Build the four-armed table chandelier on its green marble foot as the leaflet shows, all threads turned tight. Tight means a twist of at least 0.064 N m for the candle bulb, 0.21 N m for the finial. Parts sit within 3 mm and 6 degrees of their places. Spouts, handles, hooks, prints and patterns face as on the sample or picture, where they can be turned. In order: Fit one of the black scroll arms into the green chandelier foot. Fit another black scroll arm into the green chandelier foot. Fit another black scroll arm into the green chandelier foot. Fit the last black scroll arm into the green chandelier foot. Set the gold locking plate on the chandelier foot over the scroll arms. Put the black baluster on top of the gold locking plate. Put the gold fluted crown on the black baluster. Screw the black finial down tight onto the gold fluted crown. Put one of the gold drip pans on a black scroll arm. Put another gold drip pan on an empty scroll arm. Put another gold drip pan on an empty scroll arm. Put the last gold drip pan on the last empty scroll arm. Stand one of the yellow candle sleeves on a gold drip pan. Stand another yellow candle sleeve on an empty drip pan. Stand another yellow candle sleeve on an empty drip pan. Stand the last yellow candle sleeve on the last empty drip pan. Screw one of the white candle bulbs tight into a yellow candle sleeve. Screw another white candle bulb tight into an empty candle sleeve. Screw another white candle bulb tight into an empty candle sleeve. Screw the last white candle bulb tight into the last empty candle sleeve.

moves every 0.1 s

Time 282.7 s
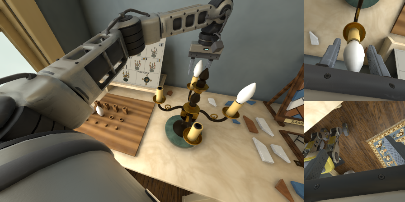C544 R612521214500600500581500442110e598499152 L552560355500600501404500527051e484517331 E536544

hold
L500495500
L500489500
L500486499
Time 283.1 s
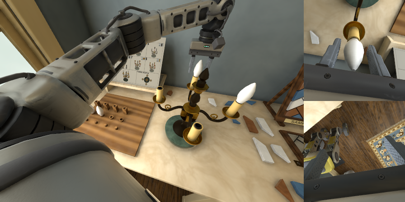C544 R612521214500600500581500442110e598499152 L551557355500600501404500527051e485516330 E536544

L500485499
L500485500
L500485500
L500485500
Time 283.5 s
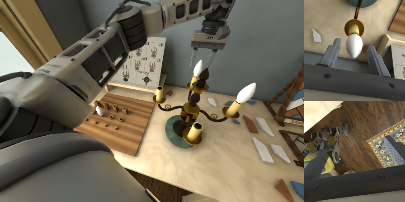C544 R612521214500600500581500442110e598499152 L551550355500600501404500527051e486513329 E536544

L500485500
L500485500
L499483500
L494477500500498500500
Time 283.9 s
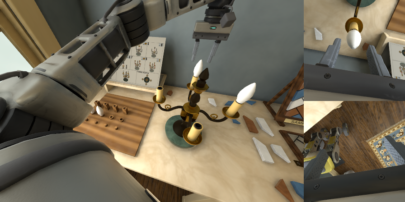C544 R612521214500600500581500442110e598499152 L551542355500600501404500526051e487509327 E536544

L486471499500495500500
L471476498500489500500e470481504
L456487496500483500500e451480509
L449500496500479500500e442490510
